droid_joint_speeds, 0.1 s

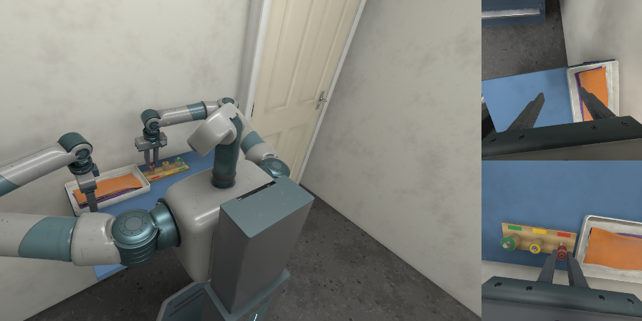R joints 99 17 -95 101 -92 85 -97, 608 -5 875, 17 0 -99, 0 100 0, 25. L joints 97 61 -82 137 92 -94 -14, 461 285 911, 17 0 -99, 99 1 17, 90. Torso joints 575. Base. Camera -339 334 1620, 59 -57 -57, -62 -77 14

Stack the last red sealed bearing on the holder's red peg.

[-0.02, 0.00, -0.01, 0.00, -0.02, -0.01, 0.00, 0.85, 0.00, 0.00, 0.00, 0.00, 0.00, 0.00, 0.00, 0.30, 0.000, 0.000, 0.000, 0.00]
